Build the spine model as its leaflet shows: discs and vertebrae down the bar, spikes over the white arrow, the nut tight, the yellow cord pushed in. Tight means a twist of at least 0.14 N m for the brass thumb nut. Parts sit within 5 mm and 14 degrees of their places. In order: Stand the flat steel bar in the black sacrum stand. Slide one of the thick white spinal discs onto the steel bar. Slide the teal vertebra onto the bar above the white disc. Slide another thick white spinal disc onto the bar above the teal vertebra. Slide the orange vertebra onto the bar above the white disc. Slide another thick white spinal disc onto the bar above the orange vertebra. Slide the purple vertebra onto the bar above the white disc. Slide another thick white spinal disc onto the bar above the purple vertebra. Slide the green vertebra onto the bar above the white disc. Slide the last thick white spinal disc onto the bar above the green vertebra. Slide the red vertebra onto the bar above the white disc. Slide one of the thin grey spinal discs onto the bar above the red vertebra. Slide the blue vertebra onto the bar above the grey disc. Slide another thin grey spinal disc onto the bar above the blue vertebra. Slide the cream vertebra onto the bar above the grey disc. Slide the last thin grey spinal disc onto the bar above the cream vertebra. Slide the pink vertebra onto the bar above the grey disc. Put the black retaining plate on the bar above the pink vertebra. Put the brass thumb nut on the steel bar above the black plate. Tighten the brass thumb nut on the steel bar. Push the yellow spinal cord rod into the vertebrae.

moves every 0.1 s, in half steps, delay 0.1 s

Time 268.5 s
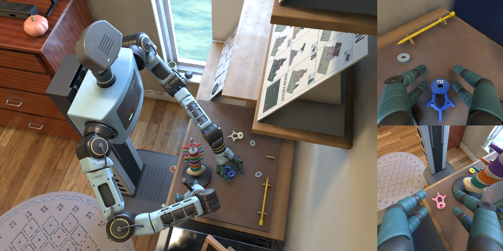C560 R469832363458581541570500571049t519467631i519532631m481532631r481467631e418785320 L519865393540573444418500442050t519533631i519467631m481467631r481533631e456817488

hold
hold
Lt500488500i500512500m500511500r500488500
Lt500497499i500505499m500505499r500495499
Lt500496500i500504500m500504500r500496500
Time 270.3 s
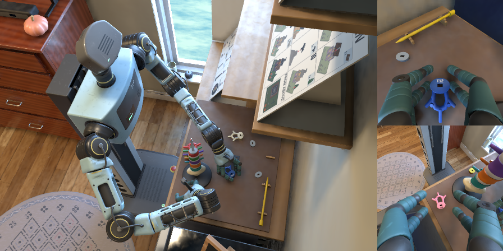C560 R469832363458581541570500572049t519467631i519532631m481532631r481467631e418785320 L519865393540573444418500442025t519521631i519479631m481474632r481526632e456817488

L496436507m500508498r500492499e514494515
L490406517502502501500m500509498r500491499
L478398541505504505500m500510498r500490498
L461408572512508507500
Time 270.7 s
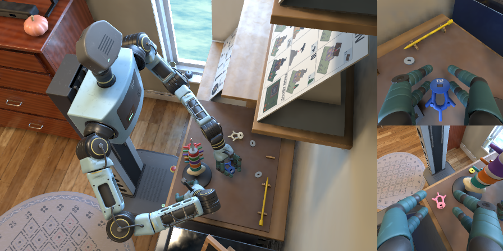C560 R469832363458581542570500571049t519467631i519532631m481532631r481467631e418785320 L518851396539574445418500443027t519522631i519479631m481475632r481525632e458817493

L446422595515510511500m500511497r500489497
L437426601518512512500
L434420596518516512500m500512497r500488497
L432410582513520509500m500513497e516476562
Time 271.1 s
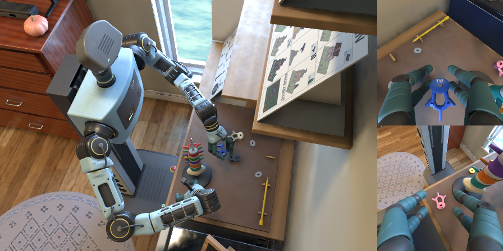C560 R469832363458581541570500571049t519467631i519532631m481532631r481467631e418785320 L507837413531581450414500448027t519522631i519479631m481475632r481525632e458815506

L432398565505526505500m500513496r500487496
L432388549496532501500m500514496r500486496
L433380530491538498500m500515496
L437376512487540497500m500515495r500485495
